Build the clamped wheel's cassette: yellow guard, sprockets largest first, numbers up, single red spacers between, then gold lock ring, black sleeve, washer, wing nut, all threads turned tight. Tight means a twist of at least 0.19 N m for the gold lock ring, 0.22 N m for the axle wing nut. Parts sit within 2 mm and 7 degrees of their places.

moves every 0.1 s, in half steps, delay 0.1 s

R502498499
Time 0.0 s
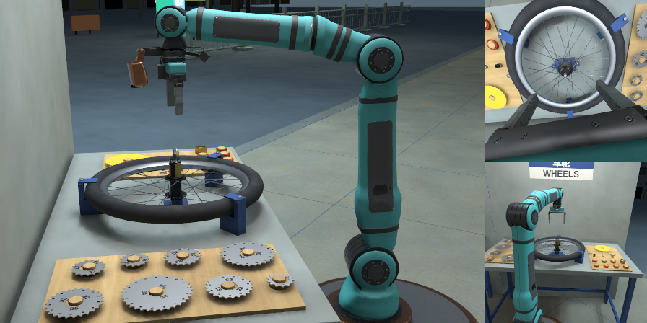C517 R454579638500600500530500405110

R497502511496502499500
R492512532491506497500
R479524566482512495500
R467538599474516492500
R458548623466520492500
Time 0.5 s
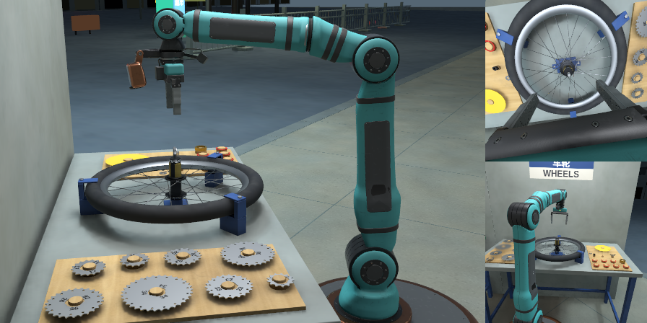C517 R452582643502600494526494404110

R452554636463522491500
R451554640462524493500
R450554643461524496500
R450554643461524496500
R449552641461524498500
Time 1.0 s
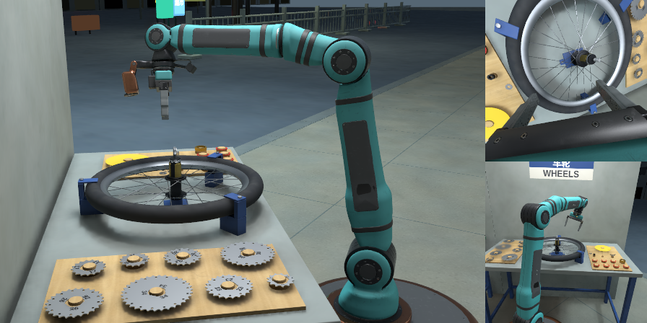C517 R442592670503595468511468406110

R449552641461524498500
R447552641460524500500
R447552641460524500500
R445552642461524502500
R445550642461524504500
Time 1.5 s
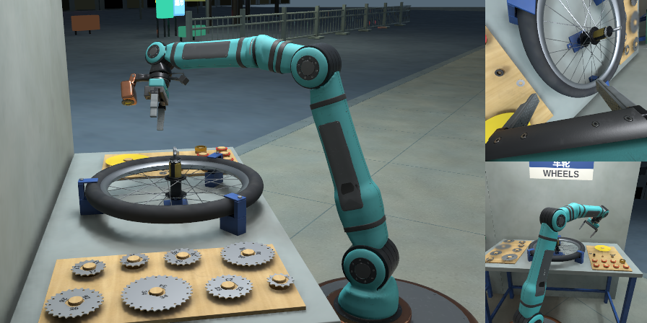C517 R431603699497582443496443418110

R445550642461524504500
R445548642460524507500
R444548645461524509500
R444548645461524509500
R444548645461524511500
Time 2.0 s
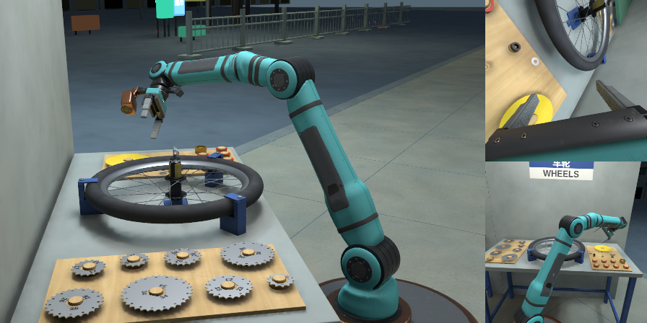C517 R420613727483564425486423438110

R445548642461524511500
R446546638464524512500
R454538618470520512500
R467528591476516510500
R480514555
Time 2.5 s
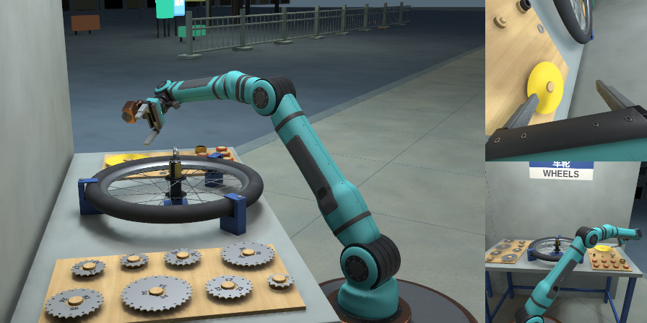C517 R409623754467543416484410460110

hold
R497500509496502501500
R501498502
hold
hold
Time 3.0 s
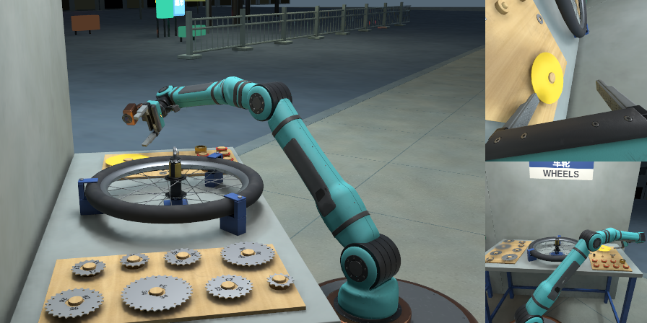C517 R407625760464537415485407466110

hold
hold
hold
R503494497
hold
R503492497
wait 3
R501510496
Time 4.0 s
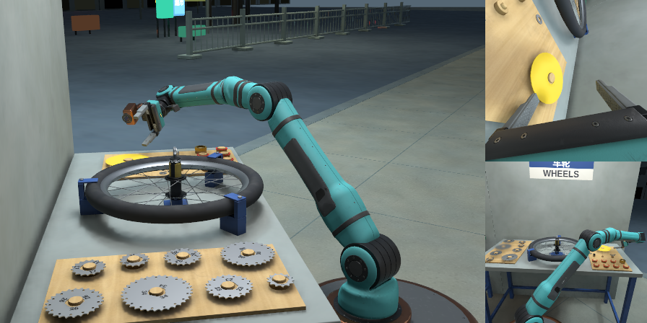C517 R407624760464537415485407466110

R499526490
R494544481
R491550471
R487540466
R486526463
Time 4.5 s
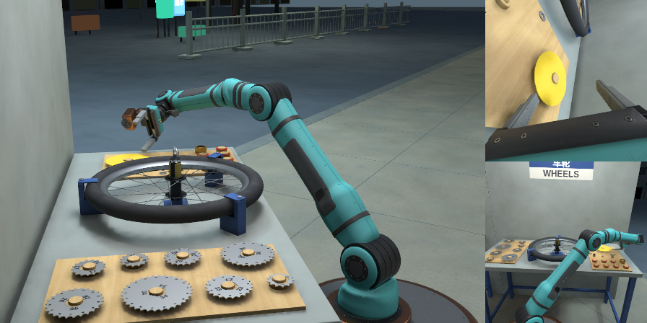C517 R406630757464537415485407466110

R486512463
R488504464
R490498470
R492496475
hold
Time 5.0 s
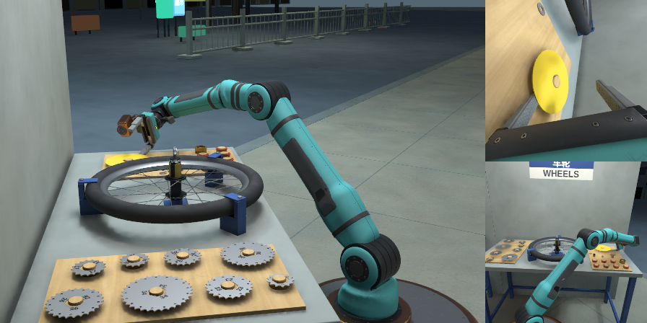C517 R403634751464537415485407466110

hold
hold
R503496497501500502460
R503496497501500502460
R504496499500500500460
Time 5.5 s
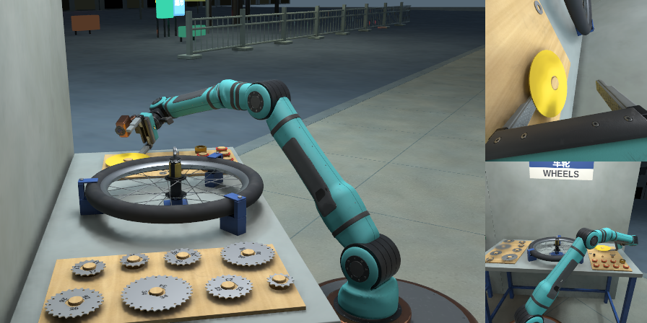C517 R402634749464537415485407466105

R502496499500500500460
R502496499500500500460
R502496499500500500460
R502496499500500500475
hold
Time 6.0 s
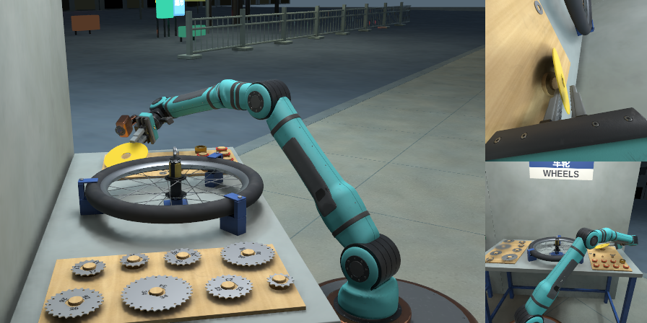C517 R402634749464537415485407466005

hold
hold
R509478489
R517456474498500501500
R535428440497500503500
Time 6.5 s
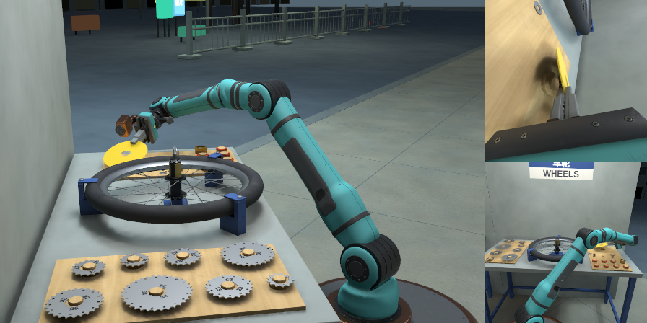C517 R402633748464537415485407466002

R553412411493500504500
R568404385491500505500
R576404372491498505500
R580412364489498504500
R582422359489498504500
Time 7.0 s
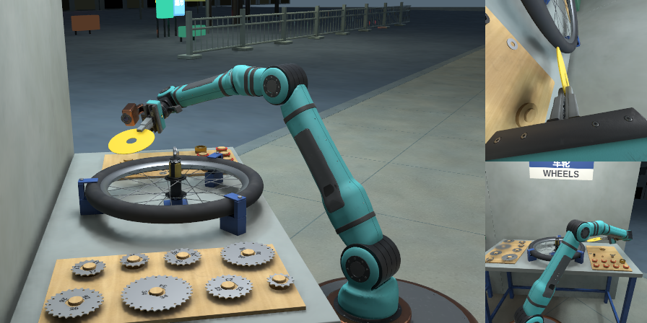C517 R413616729463532413488405470002

R585434354489498504500
R588444351489498506500
R591452348489498506500
R591456348489498506500
R591458348489498504500
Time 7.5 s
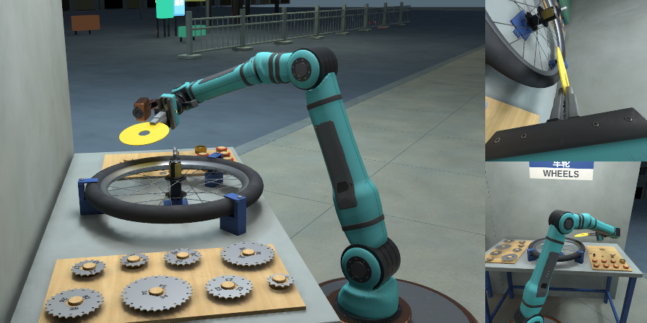C517 R429605700463524410491403478002

R591458348489498504500
R591462346489498504500
R591466348489498506500
R588480351489498506500
R583496361489498504500
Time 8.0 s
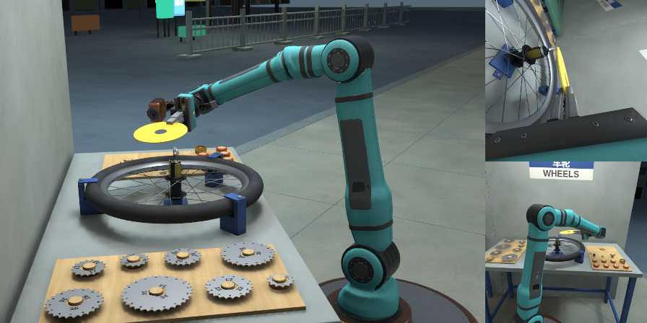C517 R447597670463516408494401485002

R567508390490498503500
R550512421
R529508455
R516504478
hold
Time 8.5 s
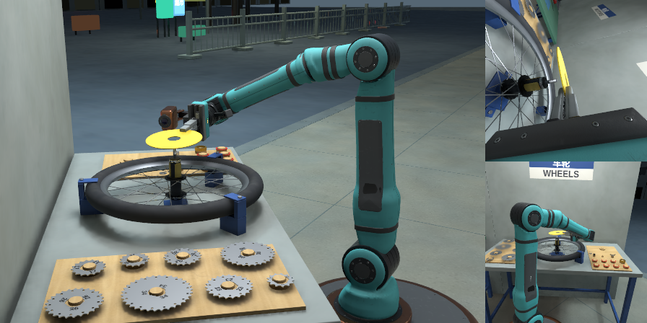C517 R458599652463510408496401490002

hold
R503498497
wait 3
R502504499
R502512499
R502530499
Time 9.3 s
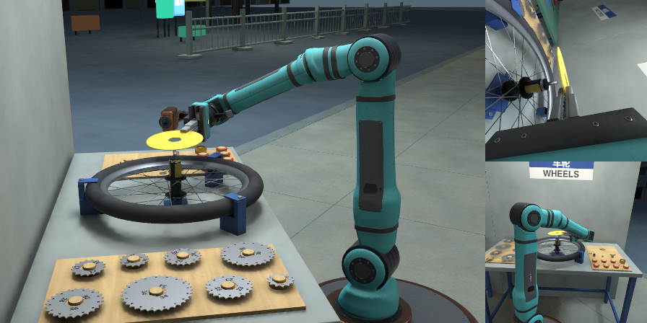C517 R458599651464511407496401490002

R501544497
R499554498
R499556498
R502552499
R504544499
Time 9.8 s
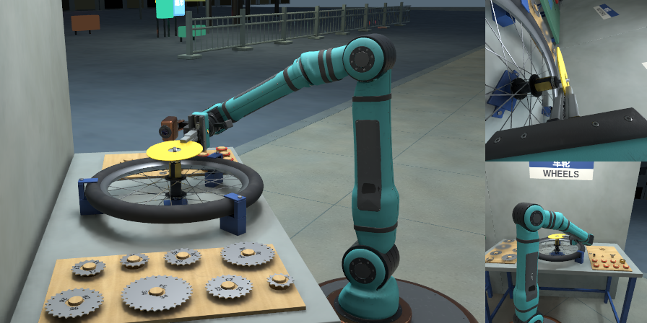C517 R457608651464511407496401490002

R504538499
R504534499
R502526499
R502518499
R502510499
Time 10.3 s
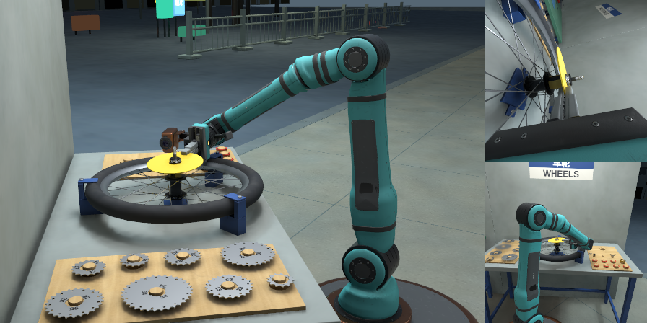C517 R458616651464510407496401490002

hold
hold
hold
R503498497500500500540
R503498497500500500540
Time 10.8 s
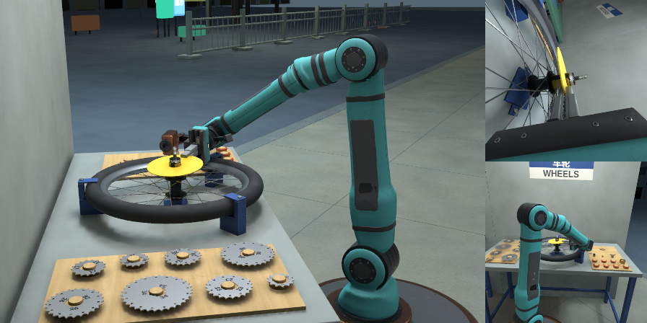C517 R458618651464511407496401490002

R503498497500500500540
R502496499500500500536
hold
hold
hold
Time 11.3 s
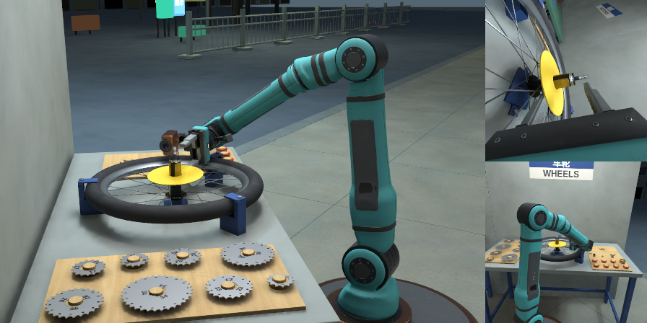C517 R458618651464511407496401490067

R506498504503500501500
R508498512506500498500
R513496525513500496500
R516490535517500494500
R516476537519500494500
R514464531519500494500
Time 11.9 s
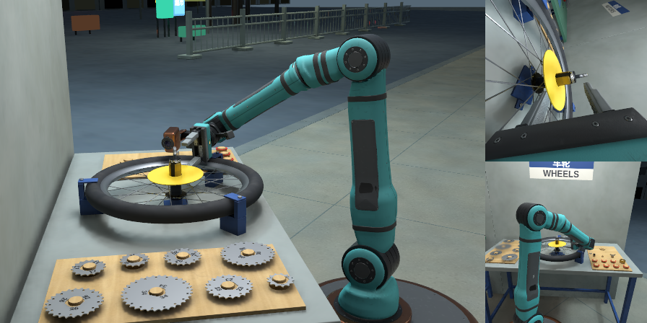C517 R459617655464517408494402484067

R511458522
R508462512510500497500
R506474504
hold
R502492499
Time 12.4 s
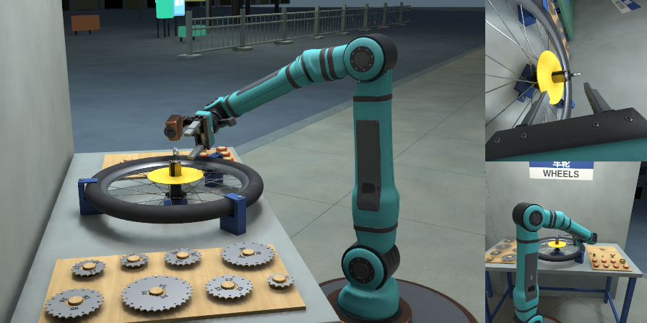C517 R461611659465525410491403476067

hold
hold
hold
R503490482
R503478463502498499500
R502458423504496499500
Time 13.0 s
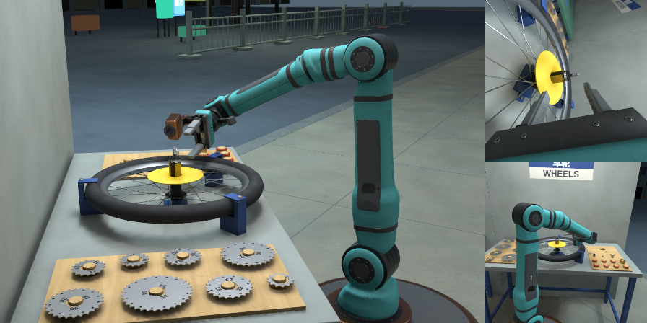C517 R461610658465525410491403476067

R502442390506494498500
R503438362506494498500
R505442349508494498540
R505458341508494498540
R503474337508494498539
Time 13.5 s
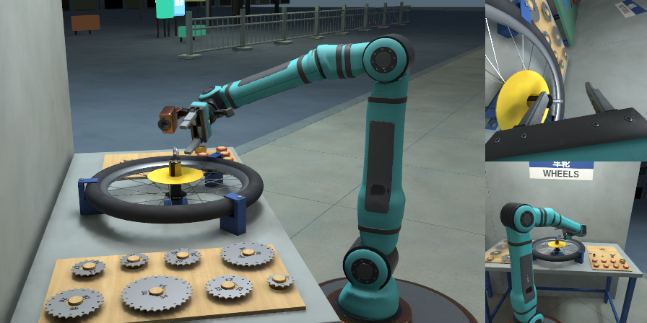C517 R461600635469530410490405472083

R504492332506492498500
R504506332506492498500
R504518331508492499500
R504526331508494499500
R504530332508494499500
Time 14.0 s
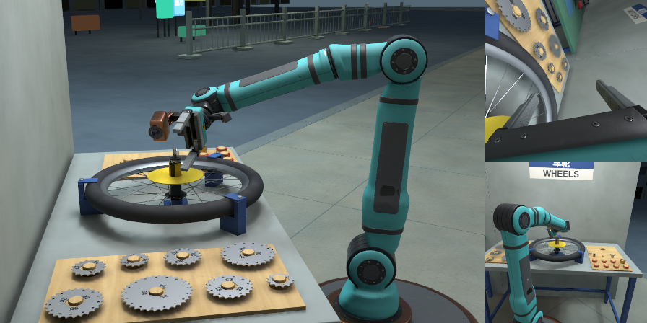C517 R460600602474535410490406466110

R504532332508494498500
R505536334508492498500
R502540333508492498500
R503546335508492499500
R502550337506492500500
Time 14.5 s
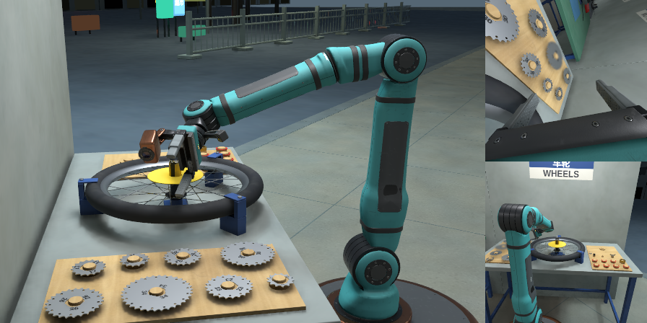C517 R461607569479540411491408461110

R502556339506494500500
R503562341506494498500
R503564348508494498500
R503562356506494498500
R503548386506494500500
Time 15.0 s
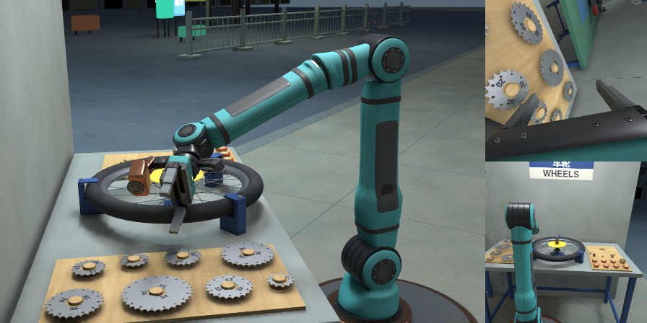C517 R460619538484545412492411456110

R502534415
R502518453
R503510478
R502502493
hold
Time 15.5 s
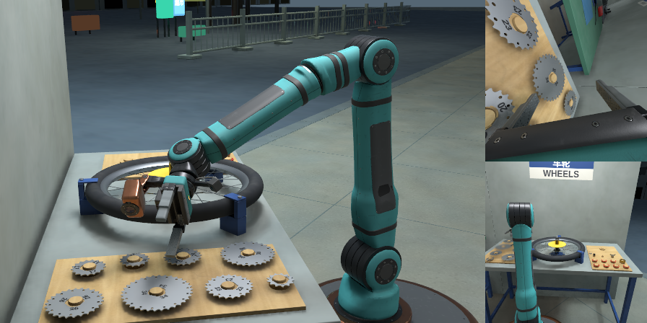C517 R461625524486547413493412454110

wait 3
R501498504
hold
hold
R501498502
R501498502
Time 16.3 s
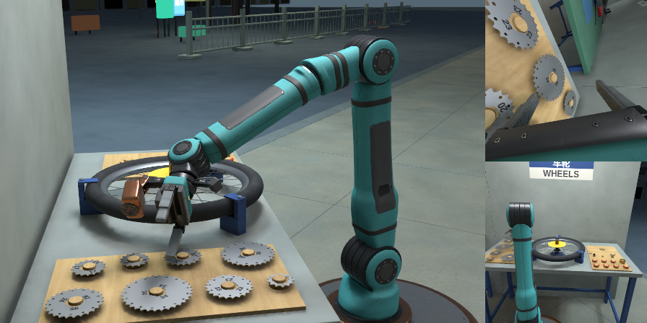C517 R460625524486547413493412454110

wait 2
R501512497
R499526492
R498544482
R497550472
R497542465
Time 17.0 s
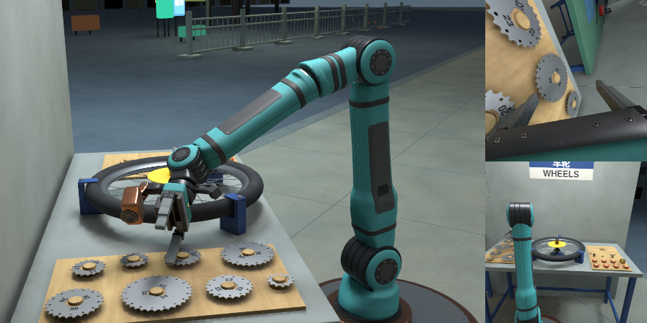C517 R460630522486547413493412454110

R496528461
R496514461
R496504463
R496498470
R499498477
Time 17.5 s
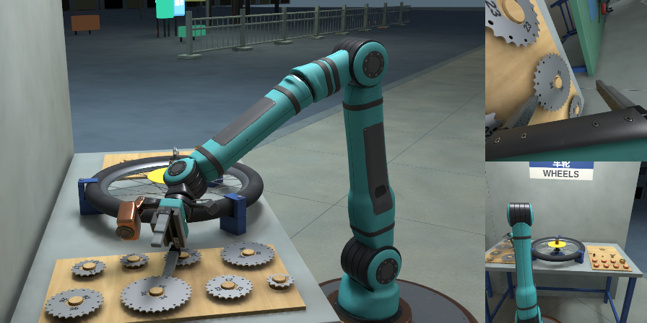C517 R459635515486547413493412454110

R499498485
hold
hold
hold
R501496502500500500460
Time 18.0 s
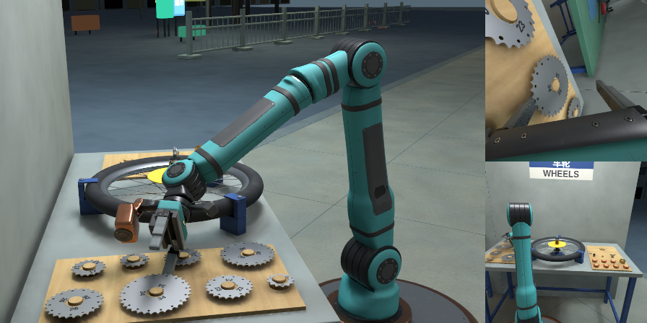C517 R459635512486547413493412454110

R501496502500500500460
R501496502500500500460
R501498502500500500460
R501498502500500500460
R503498501500500500460
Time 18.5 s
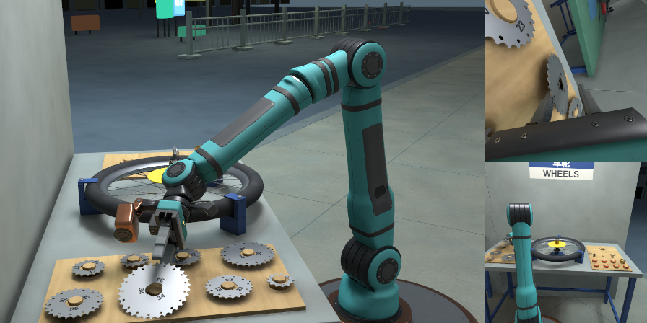C517 R459635512486547413493412453035

R503496501500500500472
hold
hold
R501496502
R501496502498500501500
hold
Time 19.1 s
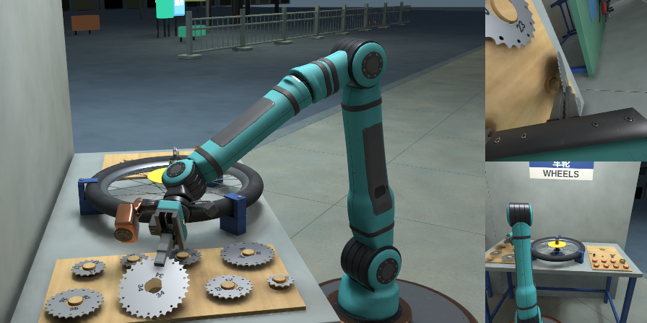C517 R459635512486548413492412453002

hold
hold
R501482510
R500464527498500501500
R499444561494500502500
R498432597490500501500
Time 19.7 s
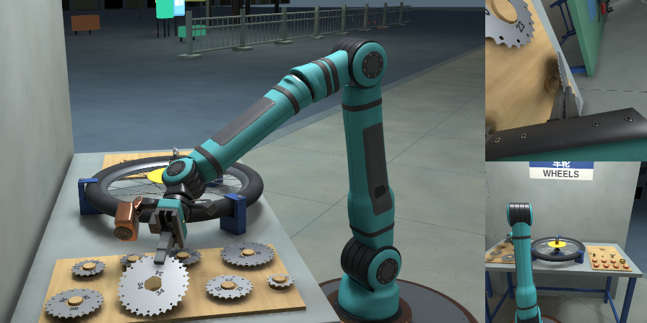C517 R459633513486547413493412453002

R497426627488500502500
R498426642486500502500
R499428650486500502500
R497430652486500502500
R495430653488502502500
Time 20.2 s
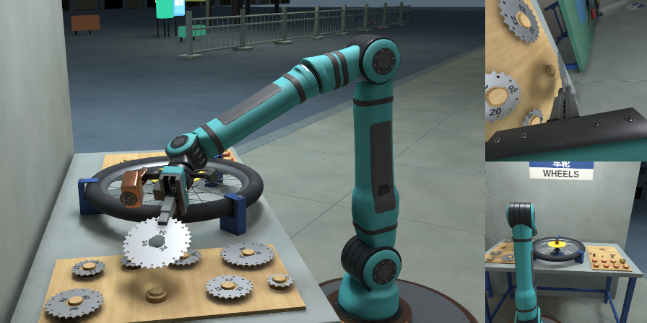C517 R458620536485541410494409460002

R497430652488502502500
R498430654488502502500
R498430654486500502500
R498430654486500502500
R497430652486500502500
